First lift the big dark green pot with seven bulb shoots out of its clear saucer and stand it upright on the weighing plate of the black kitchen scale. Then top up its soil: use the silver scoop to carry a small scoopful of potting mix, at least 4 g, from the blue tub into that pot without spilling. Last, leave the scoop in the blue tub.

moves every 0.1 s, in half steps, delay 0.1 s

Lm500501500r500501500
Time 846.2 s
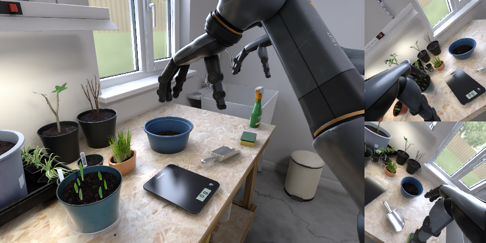C523 R566540452500600499416501554096t517487622i529606624m506607625r482607621e656531487 L512537363500600501584500445096t517513622i529394623m506393625r482393621e561544284

R505500514500504500500 L491506502500494506500t500495502i499506501m500506500r501506500
R515500538500508500500 L478516509502482514500t500489502i499511501m500512500r501512500
R525500564500512500500 L469522514503474521500i499511501m500512500r501512500
R532500584500516500500 L468526515503472524500t500489500i499512500m500512500r501512500
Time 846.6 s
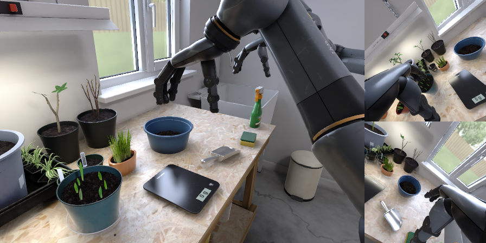C523 R569540459500600499419501558096t517487622i529606624m506607625r482607621e661531489 L507540365491600501589508455083t517504624i528404625m506404625r483404621e561545283

R534500595500518500500 L467526517503472524500t500490500i499512500m500512500r501512500
R534500595500518500500 L465526515503474524500t500490500i499511500m500512500r501512500
R533500594500518500500 L464526514503474524500t500488500i499511500m500512500r501512500
R535500593501520499500 L464528514503472524500t500489500i499512500m500512500r501512500
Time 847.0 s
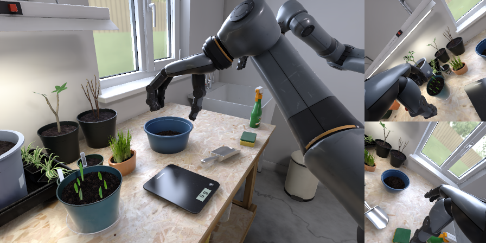C523 R576540480500600499427501569096t517487622i529606624m506607625r482607621e673531491 L499545368474596500593525474057t517492624i527418625m506418625r484418621e561547284

R535498593501520499500e551488503 L464528516503472524500t500490500i499512500m500512500r501511500
R534498595500518500500e548484500 L464528516503472524500t500491500i500505500m500505500r500505500
R534500595500518500500 L464530516503472524500t500496500r500504500
R535500593500520500500 L462532518504472526500t500494499i500506499m500503499
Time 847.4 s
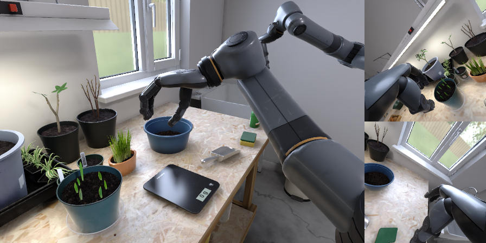C523 R583540498500600499436501577096t517487622i529606623m506607625r482607621e681529491 L492550371460591495591540492037t517481624i526428625m506428625r485428621e559549289

R530500581503518500500 L459536518504472526500t500499500i500502500m500503500
R523498565503514500500 L457542517503472524500t500497500i500502500m500501500
R515500540 L452550519503474524500t500488498i500505499m500503500
R506500516 L448562523503474524500t500498500i500499500m500500501
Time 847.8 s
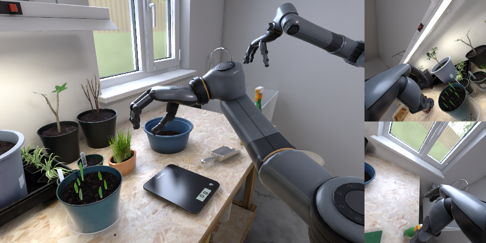C523 R589540514500600499446501584096t517487622i529606623m506607625r482607621e687528490 L482558374446583487582556512031t517478624i526431625m506430624r485430621e556555298

R501500501500502500500 L446574521502480517500m500500501
R500500500 L448584520501490510500m500499500e498524542
R500500500500500500500 L457580515500496506500i500499500
L467564511
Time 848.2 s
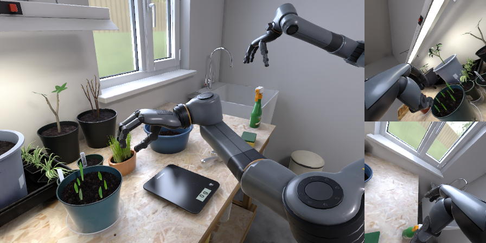C523 R589540515500600499447501585096t517487622i529606623m506607625r482607621e687527490 L471575379439577481573564522029t517476624i526430625m506430625r485430621e555562310

L481540506
L493518501
hold
hold
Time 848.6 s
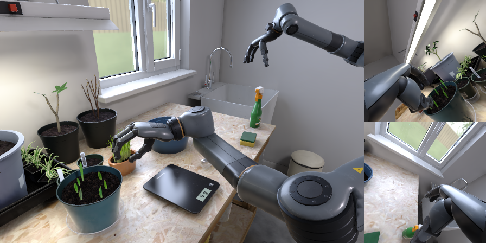C523 R589540515500600499447500585096t517487622i529606623m506607625r482607621e687528490 L467582380438576481573565522030t517476624i526430624m506430625r485430621e555564313

R499500499 L500502500
L497518500
L496538498
L492554497
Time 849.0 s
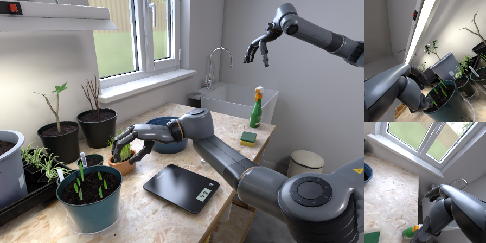C523 R589540515500600499447501585096t517487622i529606623m506607625r482607621e687528490 L467586380438576481573564522030t517476624i526430625m506430625r485430621e556566314

L490560495
L489556494e505510506
L488546495e501506507
L486536496
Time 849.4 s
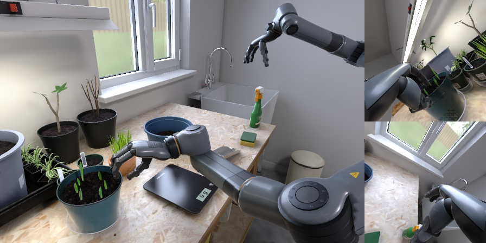C523 R589540515500600499447500585096t517487622i529606623m506607625r482607621e687528490 L464597379438576481573565522030t517476624i526430624m506430625r485430621e557568315

L488530495
L492516497
hold
L501500501
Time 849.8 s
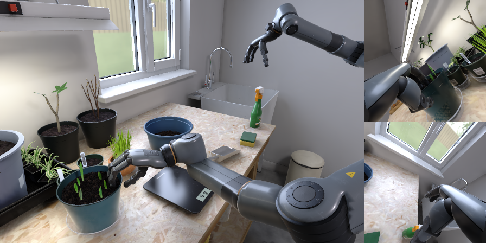C523 R589540515500600499447501585096t517487622i529606623m506607625r482607621e687528490 L462602379438576481573564522030t517476624i526430624m506430625r485430621e557569316

hold
hold
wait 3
Lt500496500i500504500m500504500r500503500
Lt500484499i499509499m500509498r501506501
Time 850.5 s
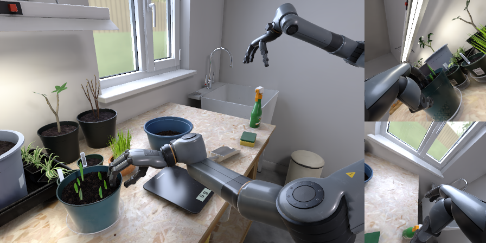C523 R589540515500600499447501585096t517487622i529606623m506607625r482607621e687528490 L462602379438576481573564522030t517476624i526430624m506430625r485430621e557569317

Lt501478496i499512497m500512496
Lt503478494i499512496m500511495r501506500
Lt504476491i499512496m500511495r501508499
Lt505475488i499511495m500511494r501508499
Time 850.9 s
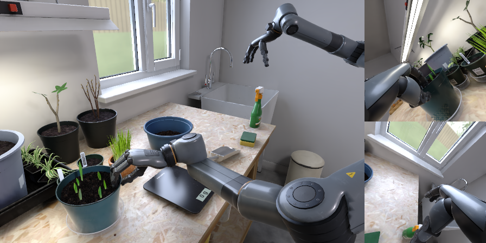C523 R589540515500600499447501585096t517487622i529606623m506607625r482607621e687528490 L462602379438577481573564522004t517461622i525441622m506441621r486435622e557570317

Lt505474487i499511495r501508499
Lr501509498
Li499511495m500510494
Lt504476488
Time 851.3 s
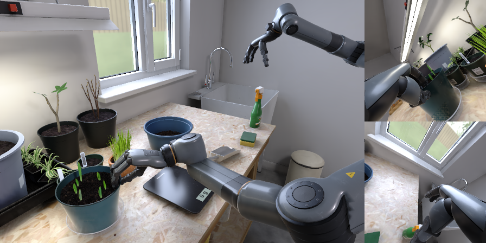C523 R589540515500600499447501585096t517487622i529606623m506607625r482607621e687528490 L462602379439577481574564522001t518459622i525442622m506442621r486438623e557569317

Lt503476488i499512495r501506498
hold
hold
hold
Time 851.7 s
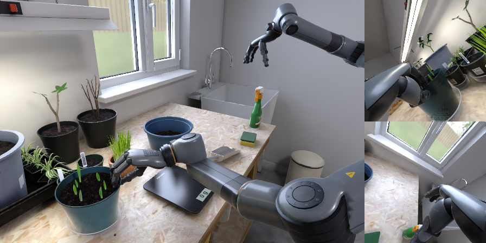C523 R589540515500600499447501585096t517487622i529606623m506607625r482607621e687528490 L462602379439577481574564522001t518459622i525441622m506442621r486439623e557569317

L503496497
hold
hold
hold
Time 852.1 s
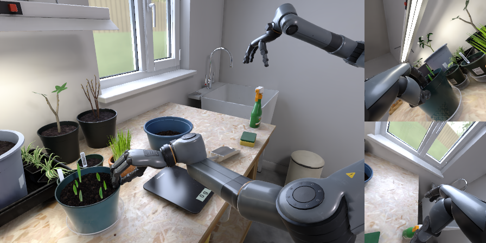C523 R589540515500600499447501585096t517487622i529606623m506607625r482607621e687528490 L462602379439577481574564522001t518459622i525441622m506442621r486439623e557569316

hold
hold
hold
hold
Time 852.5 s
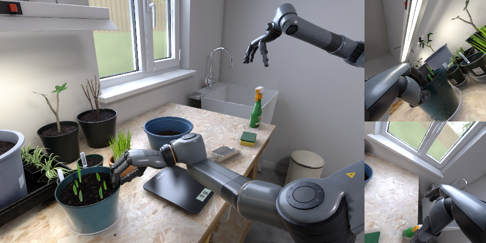C523 R589540515500600499447501585096t517487622i529606623m506607625r482607621e687528490 L462602379439577481574564522001t518459622i525441622m506442621r486439623e557569316

hold
hold
hold
hold
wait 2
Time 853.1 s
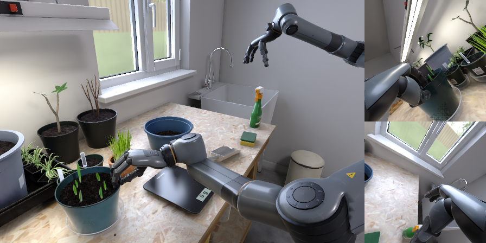C523 R589540515500600499447501584096t517487622i529606623m506607625r482607621e687528490 L462602379439577481574564522001t518459622i525441622m506442621r486439623e557569316

L504478499500500508500
L504458499496500514500
L504440502496498514500
L508428503497500511500t505476488
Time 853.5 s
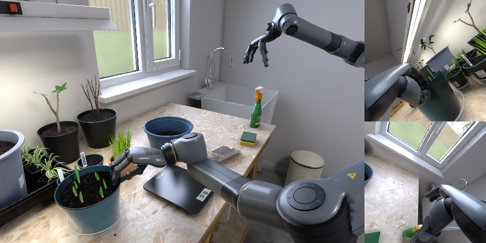C523 R589540515500600499446501584096t517487622i529606623m506607625r482607621e687528490 L462599378436574481571567521002t518459622i525439623m506442621r486441622e557569315

L523424511498504510500t504476488
L544436519497506508500t503476488i499515493e497484481
L566458529497510505500t501476488e500492482
L580478536498512504500t500476488e505502482
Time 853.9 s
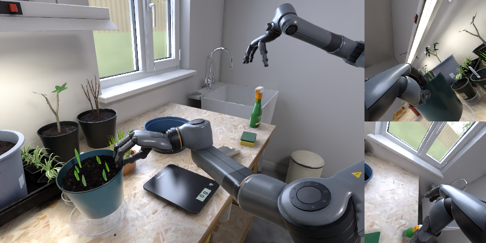C523 R589540515500600499447501585096t517487622i529606623m506607625r482607621e687528490 L468584381432571482568571518002t519459621i525439623m506442621r486441622e556566311

L589492539498514504500t499476488
L590492540498514504500
L590492540498514504500
L588492542498514504500e506510500
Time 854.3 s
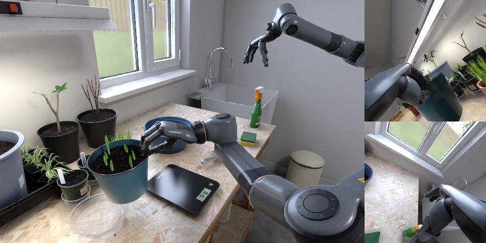C523 R589540515500600499447501585096t517487622i529606623m506607625r482607621e687528490 L484583389430571488570571512002t518459621i525439623m506442621r486440622e558568309

L587490540498516504500e505510503
L589492539498516504500e507512507
L589492539498514504500e506514513
L587494540498514504500e505516517
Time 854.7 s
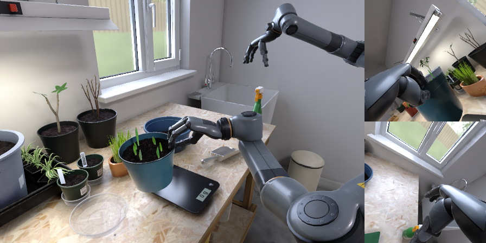C523 R589540515500600499447501584096t517487622i529606623m506607625r482607621e687528490 L505582398429571497571571503002t517459621i525439623m506441621r486440623e560571310

L579502537501512504500e506516519
L565514530500510503500
L540526518498508504500
L515534505
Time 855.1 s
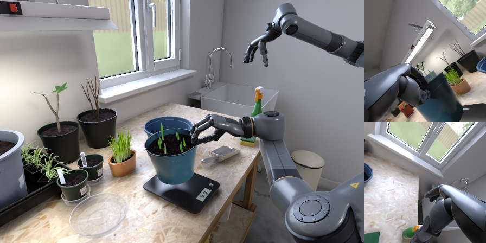C523 R589540515500600499447501585096t517487622i529606623m506607625r482607621e687527490 L519584405429571503571571498002t517459621i525439623m506441621r486440623e561574313

L503522497
hold
hold
L504494502500500506500
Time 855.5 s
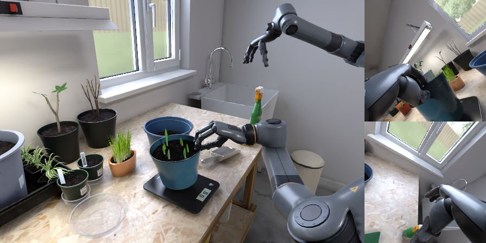C523 R588540515500600499447501584096t517487622i529606623m506607625r482607621e687528490 L520589406429571504571571496002t517459621i525439623m506441621r486439623e563576313

hold
L504494499500500506500
L503494497
L503494497500500506500
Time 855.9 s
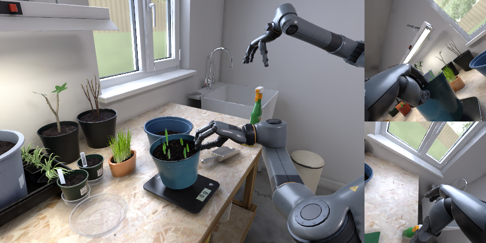C523 R589540515500600499447501585096t517487622i529606623m506607625r482607621e687528490 L521589406429570504570571496002t517459621i525439623m506441621r486439623e563576313

hold
L503496500500500506500
hold
hold
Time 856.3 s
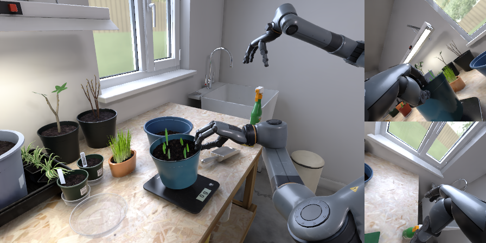C523 R589540515500600499447501585096t517487622i529606623m506607625r482607621e687528490 L520589406428570504570572496002t517459621i525439623m506441621r486439623e563576313

hold
hold
hold
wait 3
L507510505502500511500
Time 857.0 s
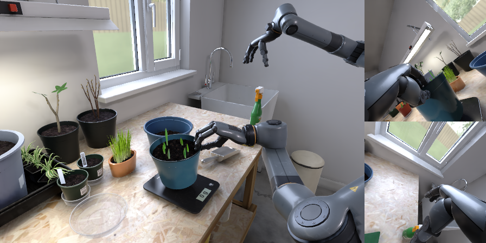C523 R589540515500600499447501585096t517487622i529606623m506607625r482607621e687528490 L520590406428570504570572496002t517459621i525439623m506441621r486439623e563576313

L511526512503500516500
L511532512502500514500
L507528507502500511500e502506509
L504524502
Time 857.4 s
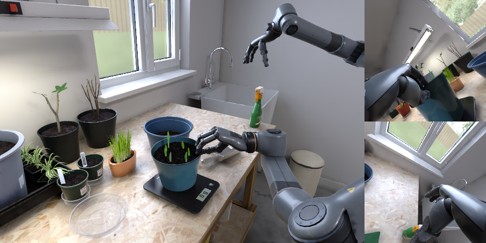C523 R589540515500600499447501585096t517487622i529606623m506607625r482607621e687528490 L521595408424565505565576498002t517459621i525439623m506441621r486439623e564579315

L504518499
L503508497
hold
L501500499
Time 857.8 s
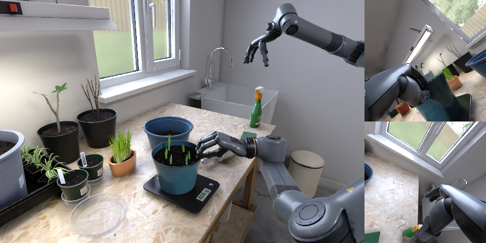C523 R589540515500600499447501585096t517487622i529606623m506607625r482607621e687528490 L522599408423564506564577498002t516458621i525439623m506441621r486439623e565579316

hold
hold
L501500499
L500504500500500500500t505483492i499511495m500508495r500505498
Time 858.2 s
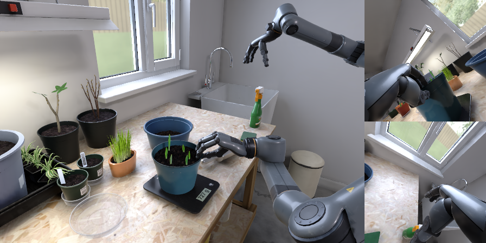C523 R589540515500600499447501584096t517487622i529606623m506607625r482607621e687528490 L522599408423564505564577498002t516458621i525439623m506441621r486439623e565579316

Lt502494498i500504499m500503499r500502500
Lt500501500i500499500m500500501r500499500
L500502500501500501500t499502500i500499500m500499500r500499500
Lt499503500i500499499m500499499r500498499
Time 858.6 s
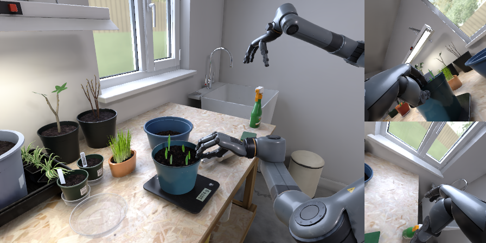C523 R589540515500600499447500584096t517487622i529606623m506607625r482607621e687528490 L522599408424564505564577498004t517459621i525437624m506439622r486437623e565579316

Lt499503500i500499499m500498499r500498499
Lt499509501i501495500m500494500r499493499
L501500499t500520502i501486501m500488502r499487499
Lt500519502i501485502m500487503r499491499
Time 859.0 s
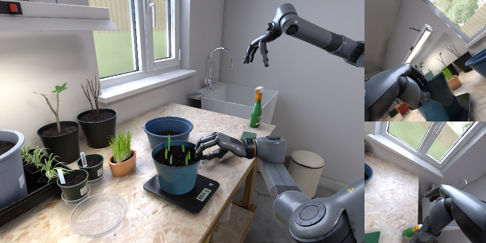C523 R589540515500600499447501585096t517487622i529606623m506607625r482607621e687528490 L522599408423564506564577498014t516465621i525433623m506435622r486433622e565580316

Lt500512501i501492501m500492502r499494499
Li500500501m500498501r500499499
Li500504500
hold
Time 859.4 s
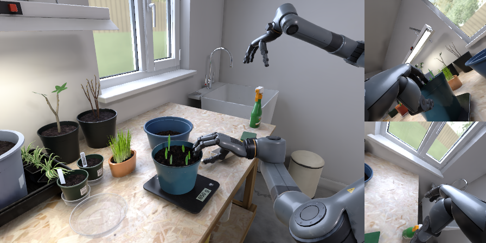C523 R589540515500600499447500585096t517487622i529606623m506607625r482607621e687528490 L522599408423564506564577498040t516480623i526423625m506425624r485425621e565580316

Lt501501501
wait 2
L500496500
L500480500
L500458500
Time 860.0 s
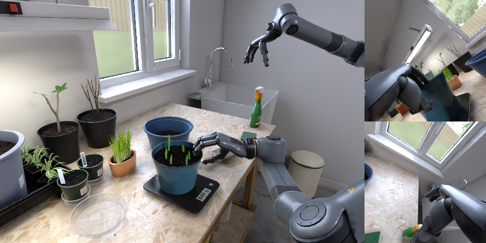C523 R589540515500600499447500585096t517487622i529606623m506607625r482607621e687528490 L522599408423564506564577498039t517481624i526425625m506426624r485425621e565579316

L500440500499500496500
L500428500499500490500e482478500
L499418501498500480500e478474506
L497412500496500471500e481476512
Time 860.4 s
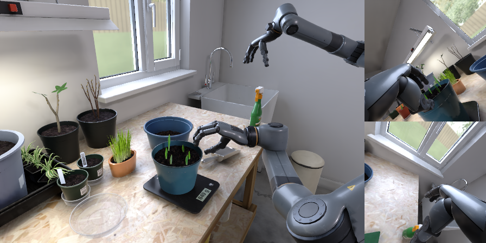C523 R589540515500600499447500585096t517487622i529606623m506607625r482607621e687528490 L522588408426567505567574498039t517481624i526425625m506426624r485425621e562576316

L496408501496500469500e482476522
L497412500497500470500e481476530
L500426500497500473500e484480530
L500444500498500480500e488484529
